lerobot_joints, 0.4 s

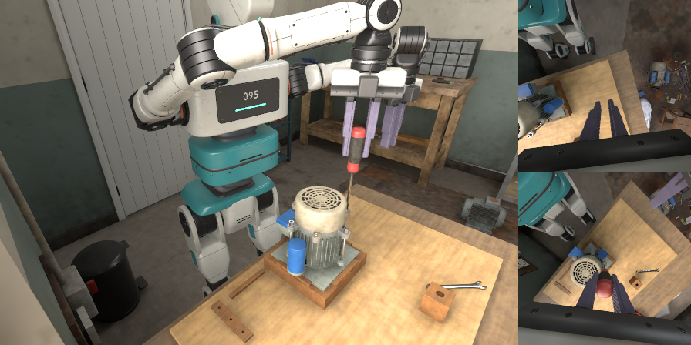R joints 118 -4 -91 59 -64 101 -67, 459 62 333, 0 0 -100, 73 68 0, 28. L joints 112 62 -90 111 107 -105 52, 396 293 269, 0 0 -100, -1 100 0, 18. Torso joints 389. Base. Camera 806 -425 597, -72 49 -49, 57 82 -2
{"right_j1.pos": 117.9, "right_j2.pos": -4.3, "right_j3.pos": -91.5, "right_j4.pos": 59.4, "right_j5.pos": -64.2, "right_j6.pos": 100.9, "right_j7.pos": -67.1, "right_grip.pos": 22, "left_j1.pos": 112.5, "left_j2.pos": 62.0, "left_j3.pos": -89.7, "left_j4.pos": 111.0, "left_j5.pos": 107.4, "left_j6.pos": -104.8, "left_j7.pos": 51.9, "left_grip.pos": 14, "t1.pos": 388.6, "forward.pos": 0.0, "left.pos": 0.0, "turn_left.pos": 0.0}

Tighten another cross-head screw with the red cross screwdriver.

{"right_j1.pos": 119.9, "right_j2.pos": -4.6, "right_j3.pos": -95.8, "right_j4.pos": 59.1, "right_j5.pos": -60.3, "right_j6.pos": 98.5, "right_j7.pos": -23.0, "right_grip.pos": 0, "left_j1.pos": 112.5, "left_j2.pos": 62.0, "left_j3.pos": -89.7, "left_j4.pos": 110.9, "left_j5.pos": 107.4, "left_j6.pos": -104.8, "left_j7.pos": 51.8, "left_grip.pos": 14, "t1.pos": 388.5, "forward.pos": 0.0, "left.pos": -0.1, "turn_left.pos": 0.0}
